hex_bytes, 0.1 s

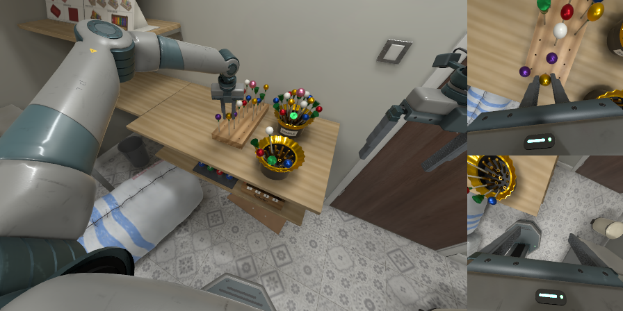R 394 319 272, 0 100 0, 96 0 -28, 128. L -24 482 678, 0 98 21, 100 0 -2, 29. Base. Camera 645, 0 75 67, 100 0 0

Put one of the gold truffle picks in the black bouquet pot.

8008008008008008000008167FF79C800800800C7F800800800
